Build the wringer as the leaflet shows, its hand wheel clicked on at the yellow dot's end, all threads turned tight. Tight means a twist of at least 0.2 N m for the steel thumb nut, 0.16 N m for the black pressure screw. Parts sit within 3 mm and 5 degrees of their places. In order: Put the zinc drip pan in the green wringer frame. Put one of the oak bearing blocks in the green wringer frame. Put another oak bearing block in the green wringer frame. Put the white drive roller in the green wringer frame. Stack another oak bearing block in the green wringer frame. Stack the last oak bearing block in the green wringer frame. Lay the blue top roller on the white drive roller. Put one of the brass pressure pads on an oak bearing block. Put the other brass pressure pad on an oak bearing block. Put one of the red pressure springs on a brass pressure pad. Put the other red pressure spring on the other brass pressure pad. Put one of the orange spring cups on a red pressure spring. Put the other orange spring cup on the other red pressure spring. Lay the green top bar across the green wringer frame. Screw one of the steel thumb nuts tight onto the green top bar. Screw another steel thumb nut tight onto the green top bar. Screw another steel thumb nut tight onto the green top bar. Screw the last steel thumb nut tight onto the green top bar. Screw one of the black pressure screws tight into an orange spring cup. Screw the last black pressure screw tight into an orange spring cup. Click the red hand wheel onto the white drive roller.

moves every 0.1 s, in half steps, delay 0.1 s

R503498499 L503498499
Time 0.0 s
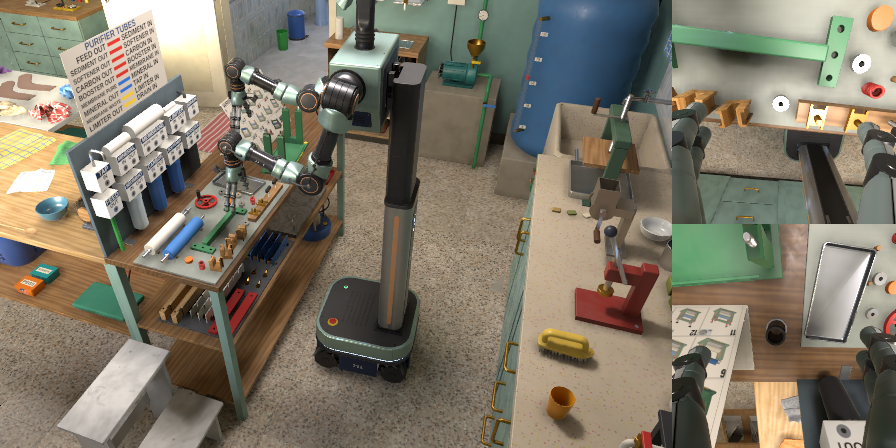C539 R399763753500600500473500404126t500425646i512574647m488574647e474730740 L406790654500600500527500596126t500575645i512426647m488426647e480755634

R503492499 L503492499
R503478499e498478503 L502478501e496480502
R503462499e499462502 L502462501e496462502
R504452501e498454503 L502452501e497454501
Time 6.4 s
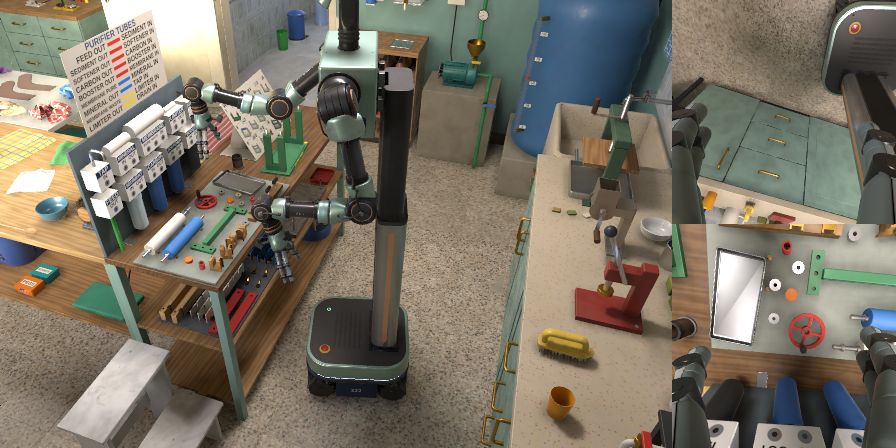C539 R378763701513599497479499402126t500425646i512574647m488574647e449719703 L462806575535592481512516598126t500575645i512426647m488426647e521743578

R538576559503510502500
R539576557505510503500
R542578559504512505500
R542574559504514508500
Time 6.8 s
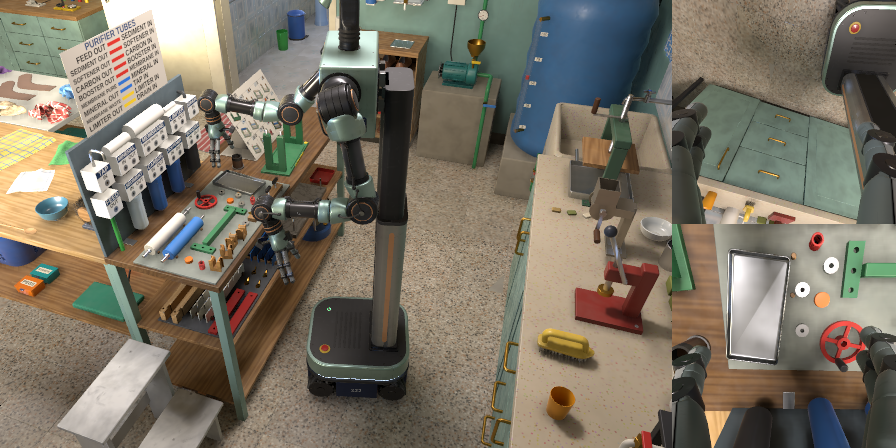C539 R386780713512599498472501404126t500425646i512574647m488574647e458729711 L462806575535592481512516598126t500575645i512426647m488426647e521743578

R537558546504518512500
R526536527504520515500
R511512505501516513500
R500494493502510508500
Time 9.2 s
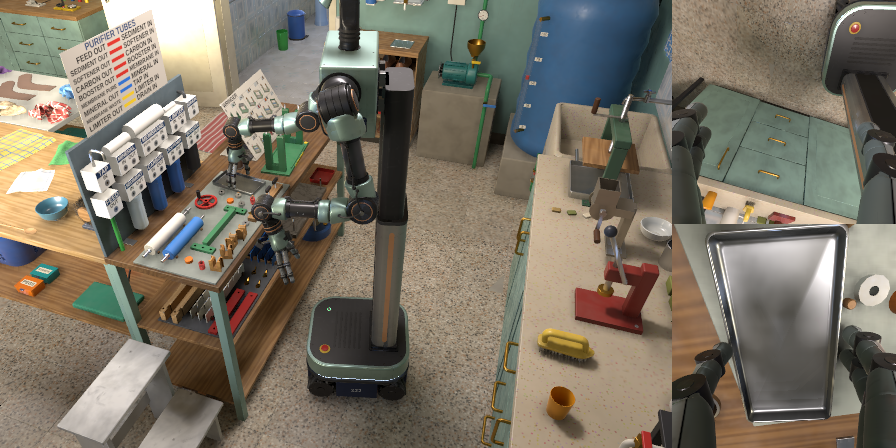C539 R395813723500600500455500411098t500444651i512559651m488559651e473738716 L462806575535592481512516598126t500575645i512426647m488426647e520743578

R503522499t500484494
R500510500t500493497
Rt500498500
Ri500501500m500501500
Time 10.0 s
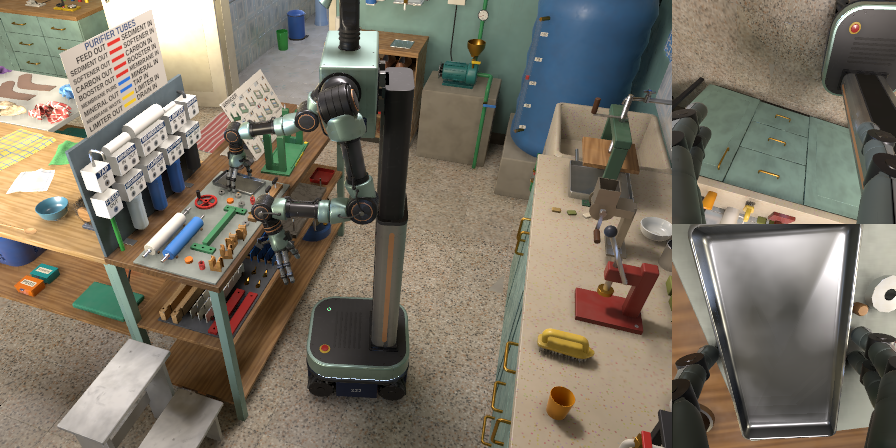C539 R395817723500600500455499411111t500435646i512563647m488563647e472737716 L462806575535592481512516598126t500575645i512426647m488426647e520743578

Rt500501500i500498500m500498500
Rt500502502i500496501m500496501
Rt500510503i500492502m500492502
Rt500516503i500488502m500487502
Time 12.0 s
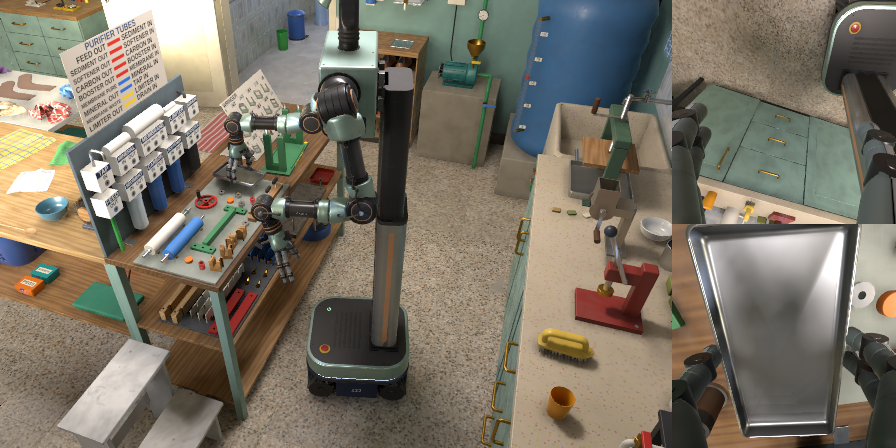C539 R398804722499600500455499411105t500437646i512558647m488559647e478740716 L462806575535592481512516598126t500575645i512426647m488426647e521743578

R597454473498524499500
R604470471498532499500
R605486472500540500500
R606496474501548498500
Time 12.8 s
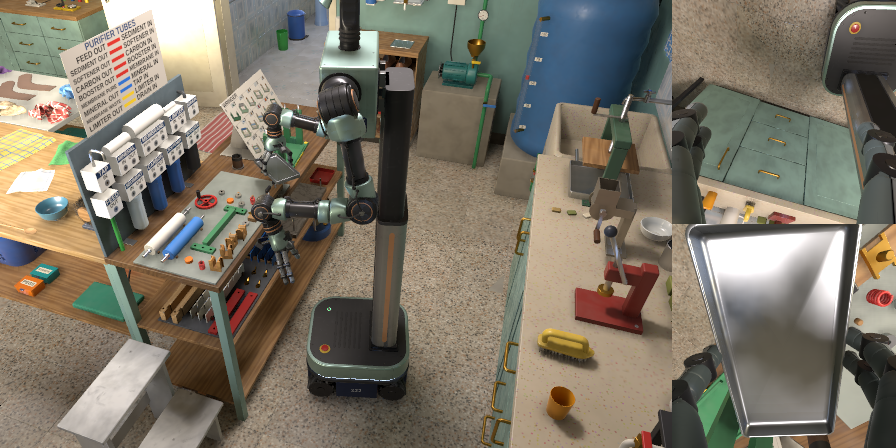C539 R440794712499600500413499450105t500437646i512558647m488559647e520746707 L462806575535592481512516598126t500575645i512426647m488426647e520743578

R597526536500568500500
R587530558501564498500
R563528578498552499500
R543524591498542499500
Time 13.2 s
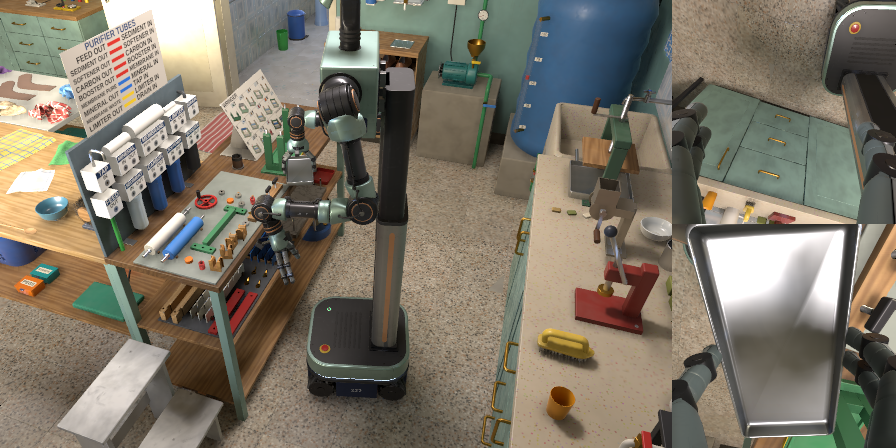C539 R462800719499600500400499499105t500437646i512558647m488559647e541740719 L462806575535592481512516598126t500575645i512426647m488426647e520744578

R523518592500530500500
R504510580500518500500
R497502555500510500500
R499500531
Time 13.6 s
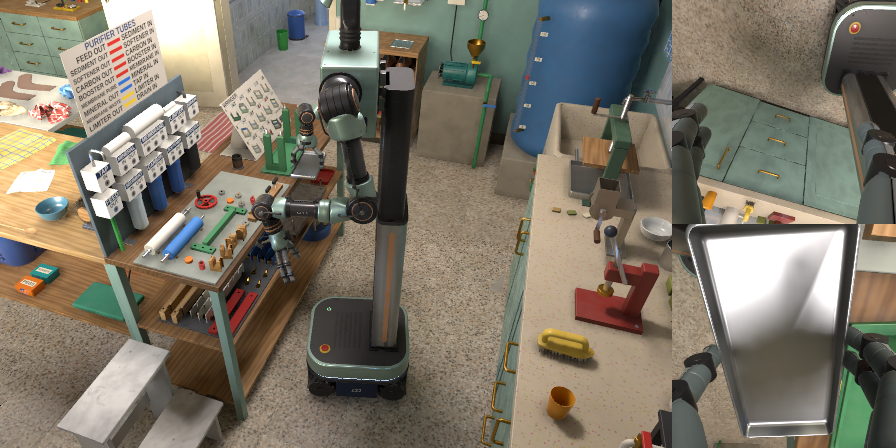C539 R467804738499600500403499523105t500437646i512558647m488559647e544727749 L462805575535592481512516598126t500575645i512426647m488426647e520743578

R501498513
hold
hold
hold
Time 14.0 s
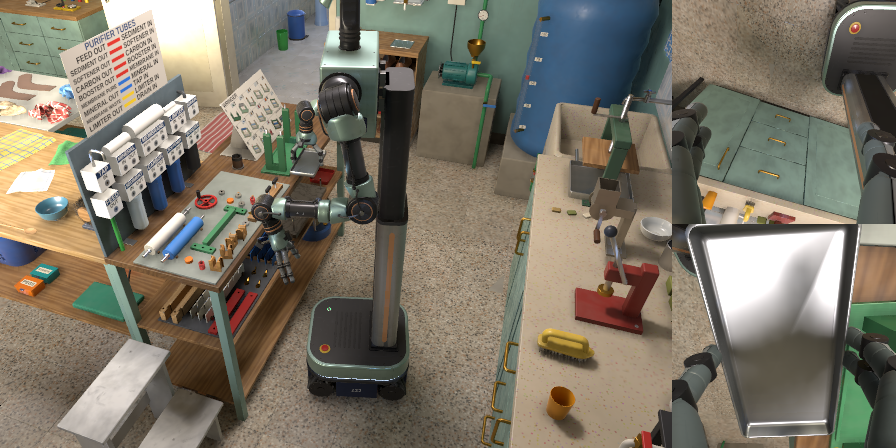C539 R467804742499600500403499524105t500437646i512558647m488559647e543724755 L462806575535592481512516598126t500575645i512426647m488426647e520743578

hold
hold
R499498497
R501498496
hold
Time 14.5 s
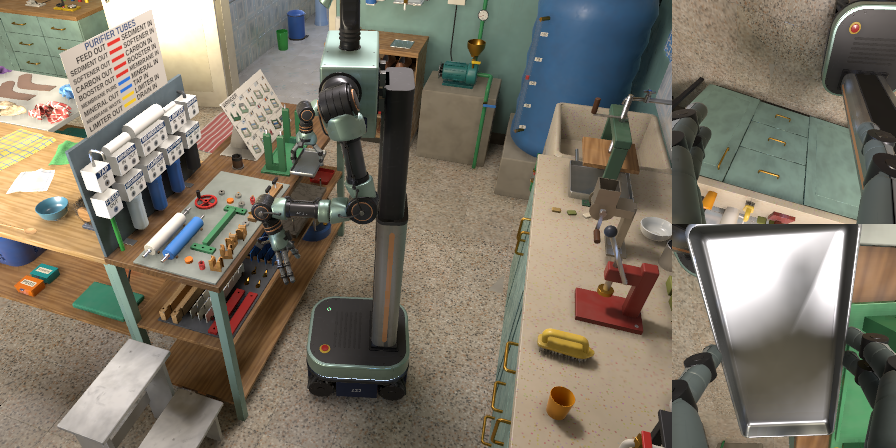C539 R467804742499600500403499524105t500437646i512558647m488559647e543724755 L462806575535592481512516598126t500575645i512426647m488426647e520743578

hold
hold
R499500516
R497502537
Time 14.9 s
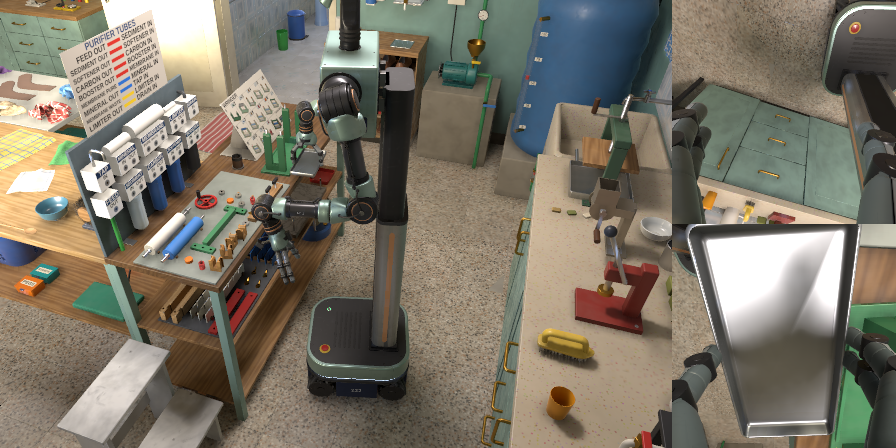C539 R467804742499600500403499524105t500437646i512558647m488559647e543725754 L462806575535592481512516598126t500575645i512426647m488426647e520743578

R498504561501502498500
R497508580
R496508593
R493508594502500501500
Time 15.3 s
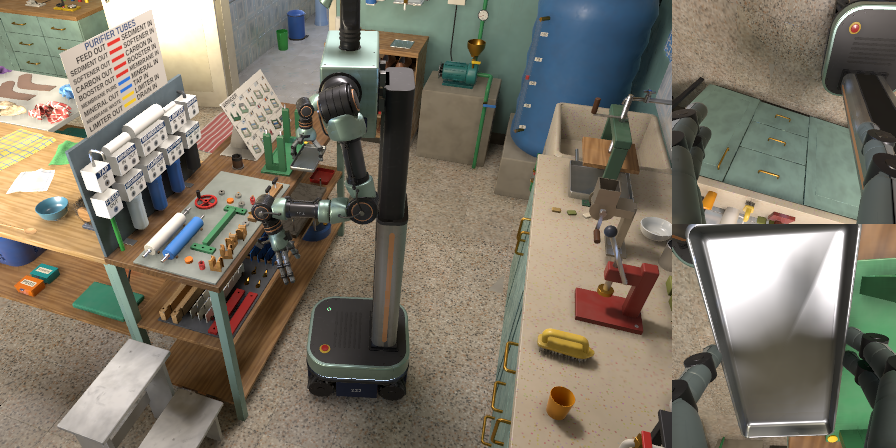C539 R466806757500600500403500525105t500437646i512558647m488559647e539717765 L462806575535592481512516598126t500575645i512426647m488426647e520743578

R477508581
R457506568
R440506547503500499500
R428506529
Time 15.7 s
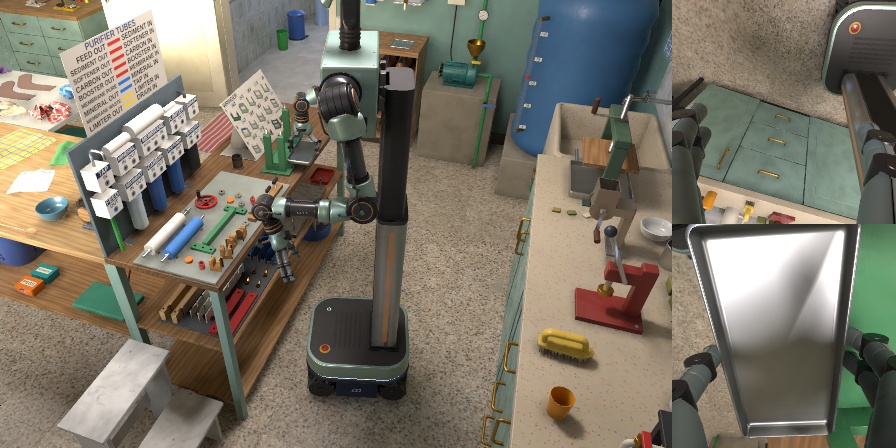C539 R460808774500600500403500525105t500437646i512558647m488559647e532713772 L462805575535592481512516598126t500575645i512426647m488426647e520744578

R424504517
R425504515
R439506512
R456508509
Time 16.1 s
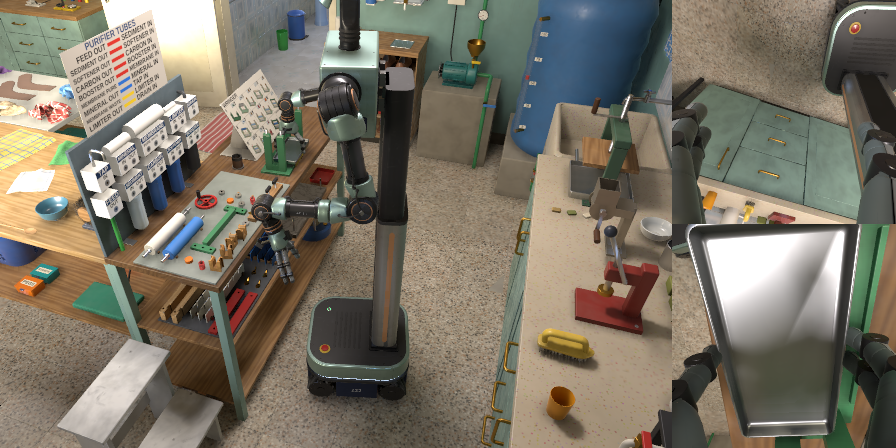C539 R443810778500600501403500525105t500437646i512558647m488559647e519725764 L462806575535592481512516598126t500575645i512426647m488426647e520743578

R475514505
R490520501
R498518499
R500512500
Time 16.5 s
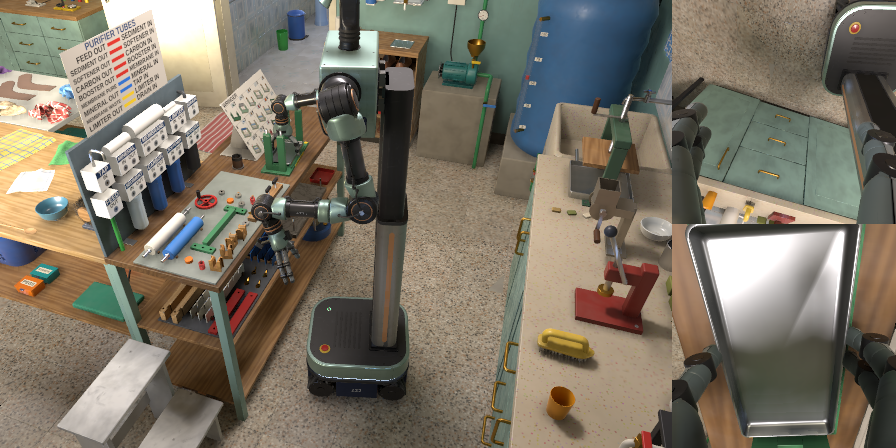C539 R438814779501600501403500525105t500437646i512558647m488559647e511730760 L462806575535592481512516598126t500575645i512426647m488426647e520743578

R501506498
hold
R504500498t500517501
hold
hold
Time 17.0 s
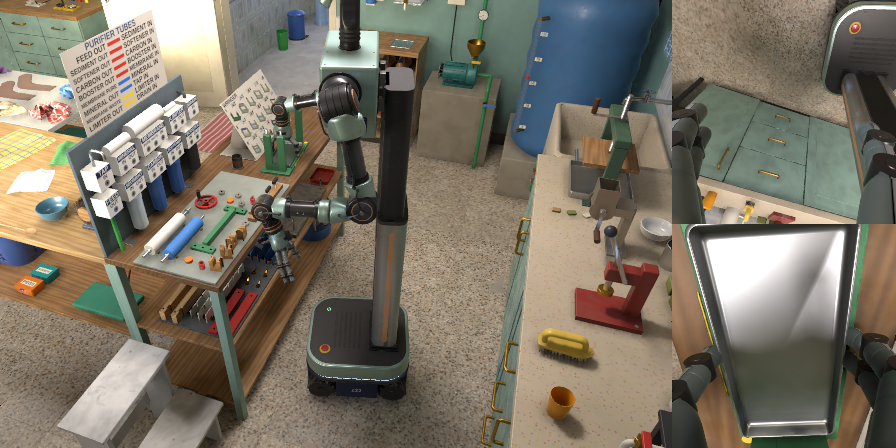C539 R438816780500600502403500525105t500437646i512558647m488558647e510731758 L462806575535592481512516598126t500575645i512426647m488426647e520743578

R502500494
R501500491t500513502i500489501m500489501
R501500491t500504501i500496501m500496501
Rt500499500i500501500m500501500
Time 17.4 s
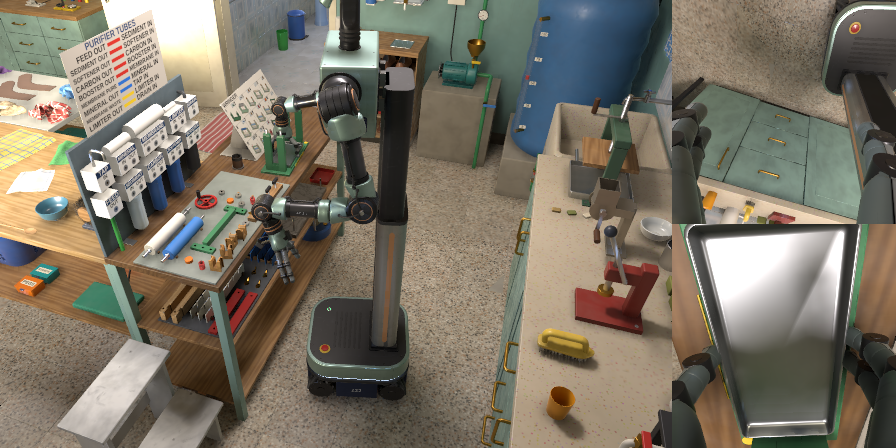C539 R438816779500600502403500525105t500436646i512558647m488558647e510731758 L462806575535592481512516598126t500575645i512426647m488426647e520743578

Rt500498500i500502500m500502500
Rt500497500i500504500m500503500
Rt500496500i500505500m500504500
Rt500494500i500509500m500509500
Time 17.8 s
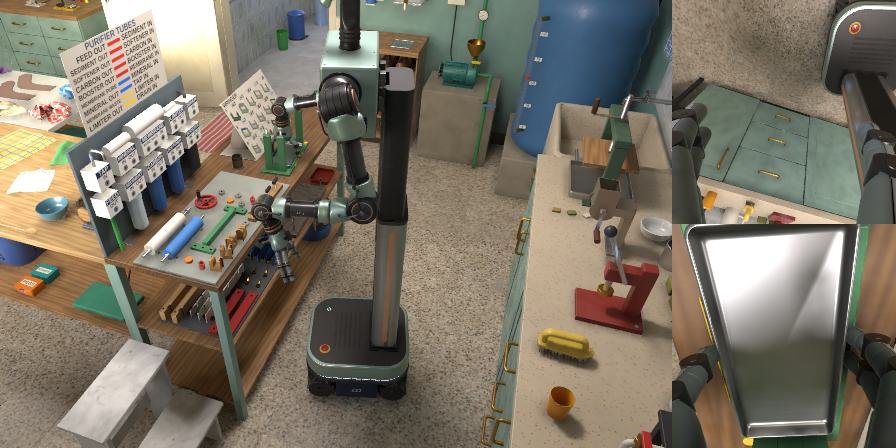C539 R438816778500600502403500525111t500433646i512561647m488561647e511731758 L462806575535592481512516598126t500575645i512426647m488426647e520743578

Rt500497500i500510499m500510499
Ri500508499m500509499
Rt500501500i500502500m500502500
R500494500i500499500m500499500
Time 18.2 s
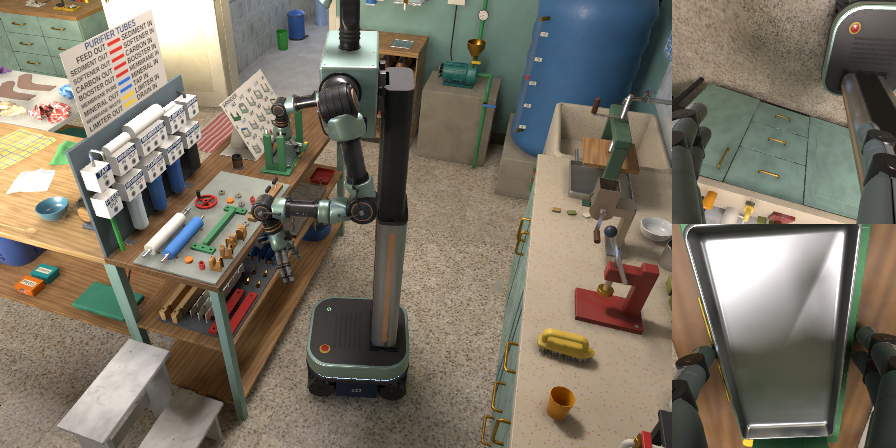C539 R438816778500600502403500525125t500429646i512571646m488571646e510731758 L462806575535592481512516598126t500575645i512426647m488426647e520744578

R503480502
R500462507499502502500t500505500i500495500m500496500
R483444508498508503500t500512500i500488500m500489500
R461434508496518507500i500488500m500488500
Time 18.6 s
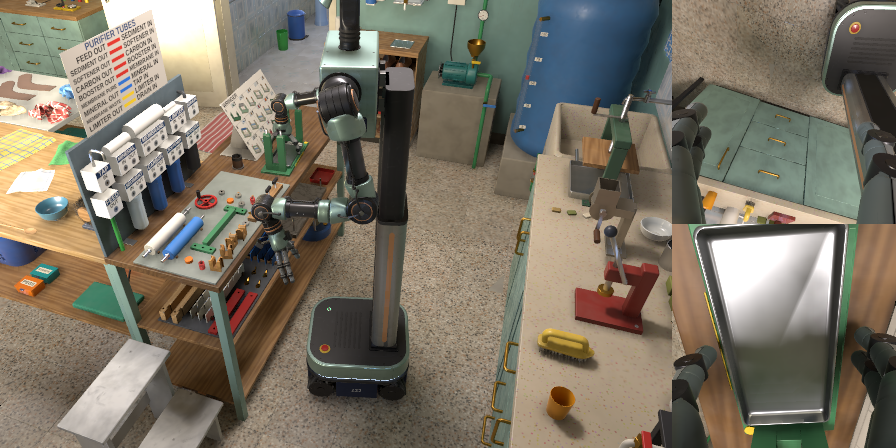C539 R437811780500600501404499526118t500432646i512567647m488568647e511729760 L462806575535592481512516598126t500575645i512426647m488426647e520743578

R441432506496524507500t500508500i500488500m500488500
R427432504497528505500t500505500i500488500m500489500
R426432499498532503500t500505500i500488500m500488500
R428428496496538502500t500505500i500488500m500488500
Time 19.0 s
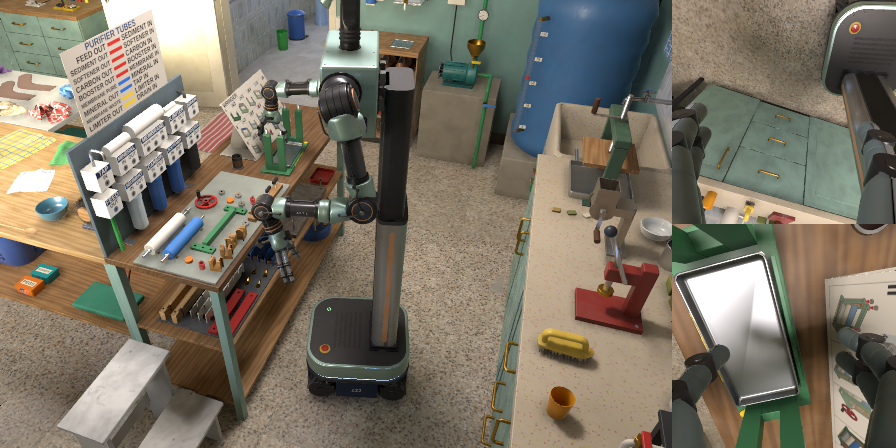C539 R424797781495600499410496544092t500443646i512552647m488553647e505726764 L462806575535592481512516598126t500575645i512426647m488426647e520744578

R433424489494544501500t500507500i500488500m500488500
R441424480493548500500t500508500i500488500m500488500
R451436472494544498500t500509500i500488500m500488500
R459448468496538499500t500509500i500495500m500489500
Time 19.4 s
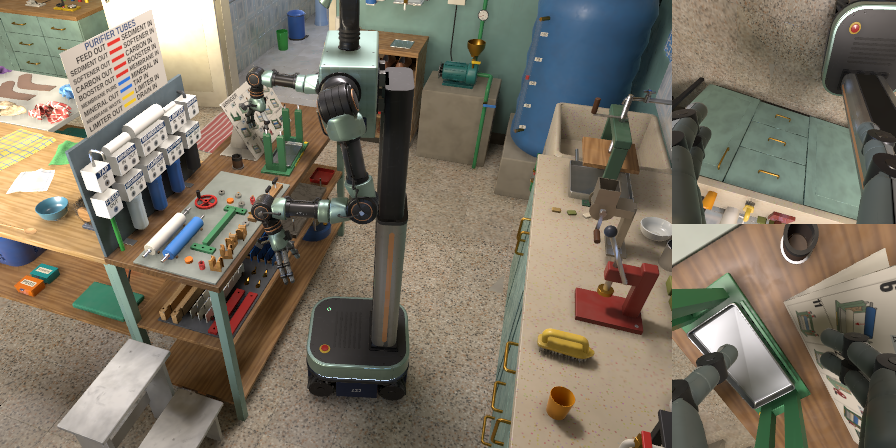C539 R409781778494600496430499571070t500451646i512538647m488539647e492725762 L462806575535592481512516598126t500575645i512426647m488426647e520743578

R474468473497528501500t500509500i500495500m500495500
R488482482497516501500t500509500i500496500m500496500
R497490491t500511500
Rt500503499i500496499m500495499
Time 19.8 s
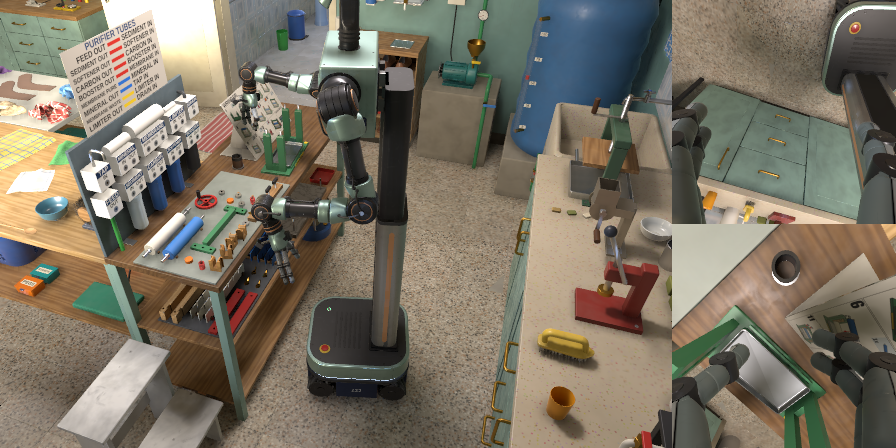C539 R404775774494600495443501582052t500462646i512532647m488531647e485725760 L462806575535592481512516598126t500575645i512426647m488426647e520743578

Rt500502500i500499500m500499500
Rt500503500i500498500m500498500
Ri500501500m500501500 B500501501
Rt500505499i500496499m500497499 B499506505
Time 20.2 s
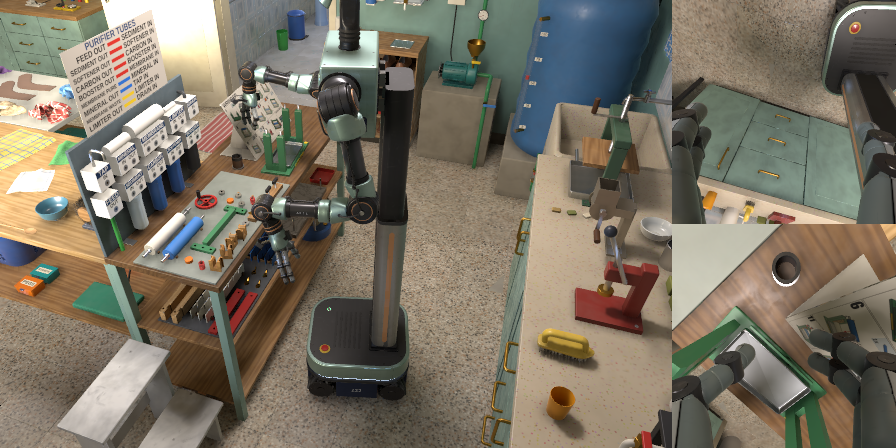C539 R404775773494600495443501582045t500467646i512529646m488529647e485725759 L462806575535592481512516598126t500575645i512426647m488426647e520743578

Rt500501500i500501500m500501500 B498516514
B496527524
B495537532
B493547541
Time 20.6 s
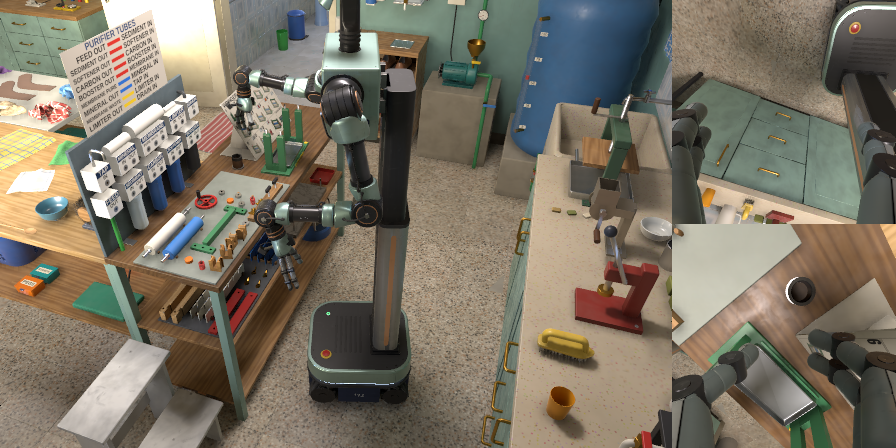C539 R398776760494600494439501579043t500469645i512529646m488529646e481725752 L466805565536592482507516598126t500575645i512426647m488426647e524743572

B491555548
B490560553
B489564557
B488565558
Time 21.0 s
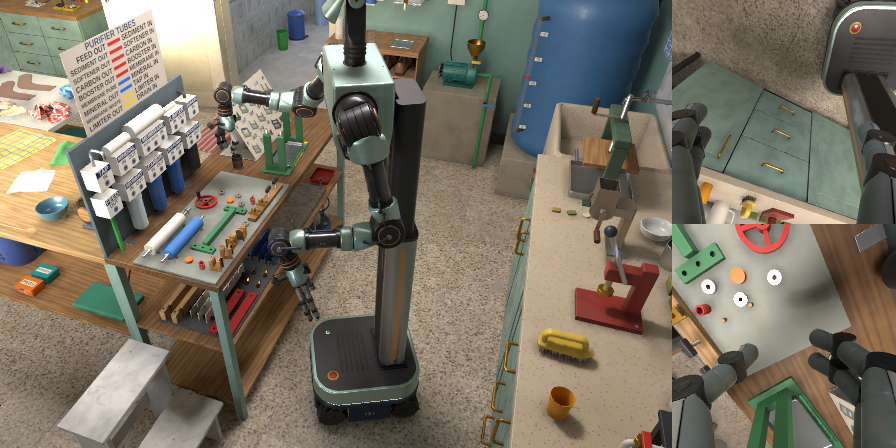C539 R386775715495600493428501569044t500468646i512530646m488529646e470725722 L483806532538592488492516598126t500575645i512426647m488426647e537743549

B488565558
B489564558
B490557552
B491552547
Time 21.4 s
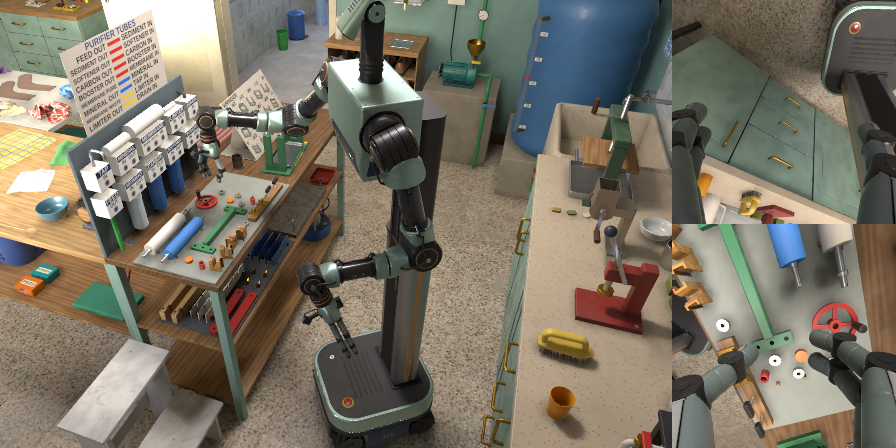C539 R382775662496600493417501556044t500468646i512530646m488529646e463725684 L508806499539592495475515596126t500575645i512426647m488426647e559743526

B493546541
B495537532
B497525523
B498515514
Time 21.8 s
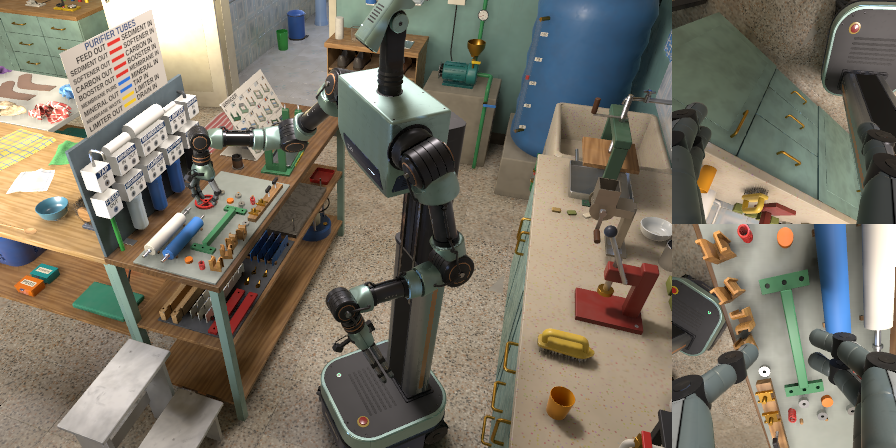C539 R384775627497600493411500546044t500468646i512530646m488529646e461725655 L528806479540592500465515592126t500575645i512426647m488426647e576743511

hold
hold
hold
hold
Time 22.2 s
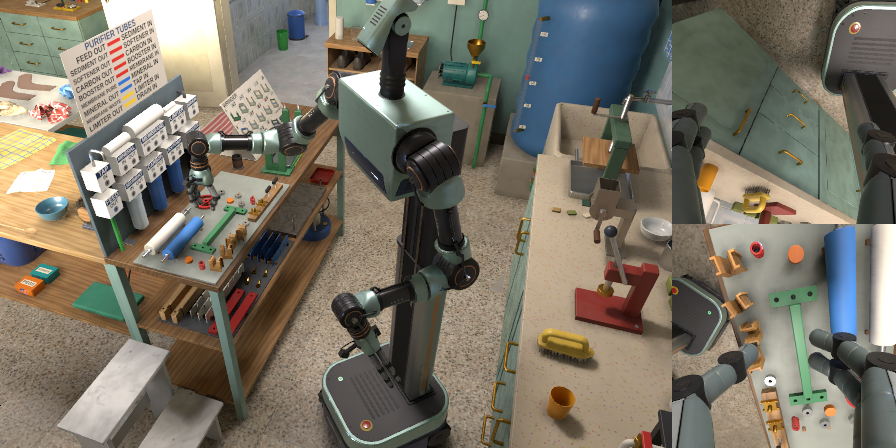C539 R384775624497600492410501545044t500468646i512530646m488529646e461725650 L530805478540592500463516592126t500575645i512426647m488426647e580743508

hold
hold
hold
hold
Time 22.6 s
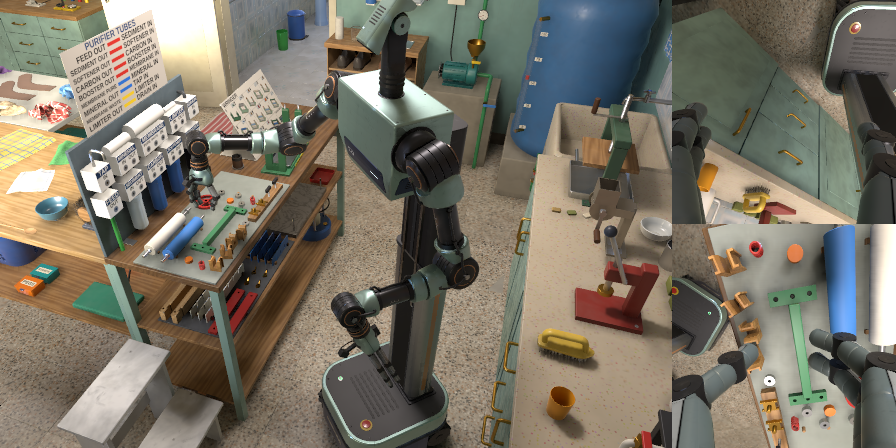C539 R384775623497600492410501545044t500468646i512530646m488529646e461725650 L530806477540592500463516592126t500575645i512426647m488426647e580743508

hold
hold
R497500501500500493500
R498502499502500487500
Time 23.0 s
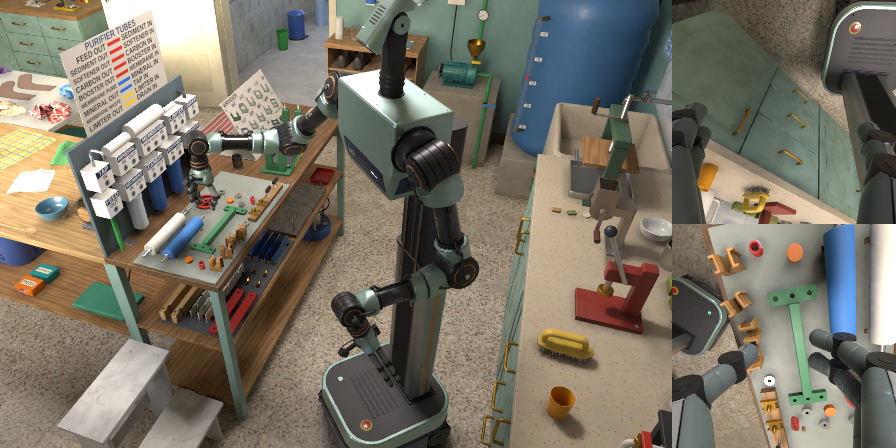C539 R384775624498600492410501545044t500468646i512530646m488529646e461725650 L530805478540592500463516592126t500575645i512426647m488426647e580743508

R520520492502498489500
R544544488504498498500
R559566491502498504500
R563580492499498509500
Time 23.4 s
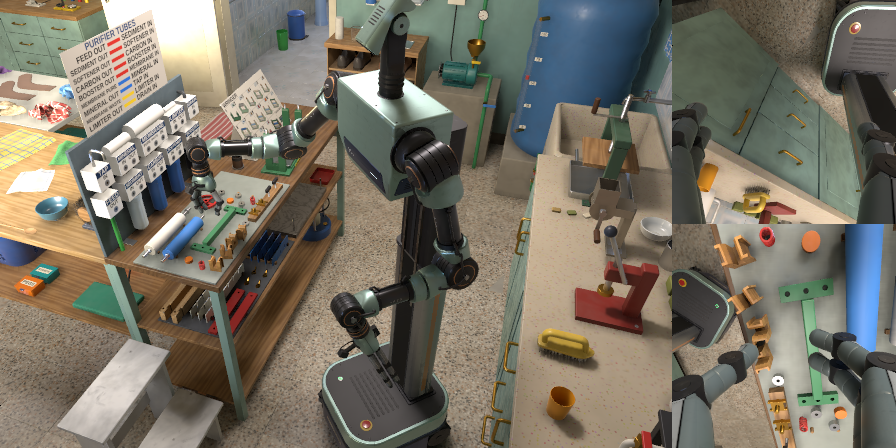C539 R389782622503600494410505544044t500468646i512530646m488529646e462727647 L530806477540592500463516592126t500575645i512426647m488426647e580743508

R555574493496500509500
R545562494496500507500
R529544496
R517524497499500502500
